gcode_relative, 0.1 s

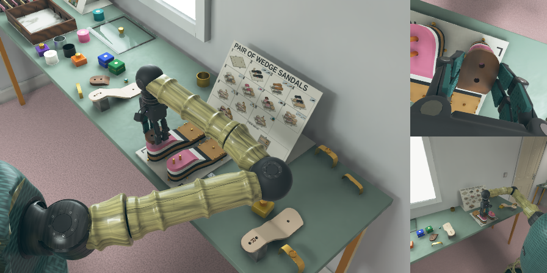R 540 -350 118, 0 0 -100, 71 71 1, 57. Base. Camera -500 -603 1138, 71 6 -70, 8 -100 0

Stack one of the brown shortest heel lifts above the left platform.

G91 G1 X0.4 Y0.0 Z-3.5 A0.0 B0.0 C0.0 S45.9
